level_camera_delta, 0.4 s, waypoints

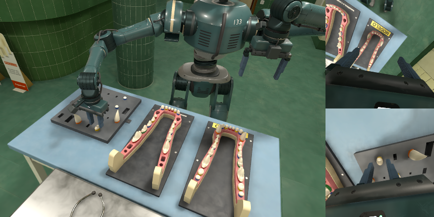R -237 641 645, 0 100 0, -93 0 38, 36. L 352 357 632, 0 100 0, 100 0 -8, 110. Base. Camera 677, 4 64 76, 100 -6 0

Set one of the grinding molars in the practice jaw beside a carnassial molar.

R501523500500500500500 L500500500 B500500500
